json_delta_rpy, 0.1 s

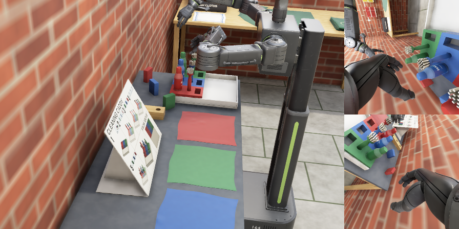R 545 -365 272, 40 -13 -91, 32 95 0, 50, tips 12 8 104, 20 70 106, 6 71 105, -8 34 55, -18 32 50. L 447 -51 242, 77 -3 -64, 8 100 5, 66, tips 13 0 104, 17 -79 105, 3 -79 105, -10 -79 102, -23 -80 90. Base. Camera 292 1920 996, 11 -86 -50, -99 -15 4

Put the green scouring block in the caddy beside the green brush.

{"right": {"grip": 0.63}, "left": {"position": {"x": 4.8, "y": 12.2, "z": 0.1}, "rotation": {"roll": 0.3, "pitch": 1.0, "yaw": -1.5}}}
